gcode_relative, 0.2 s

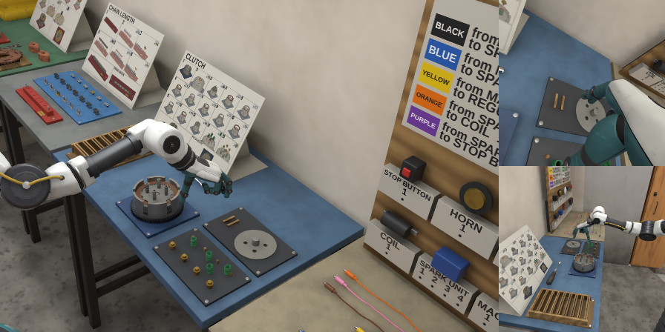R 507 -630 998, 0 0 -100, 83 -55 0, 96, tips 15 -12 123, 23 104 125, 6 106 126, -10 40 66, -21 39 60. Base. Camera -369 -1293 1852, 70 43 -57, 56 -83 7

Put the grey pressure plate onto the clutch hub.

G91 G1 X0.2 Y0.2 Z0.1
M100 (base) -17.3 -34.9 1.9
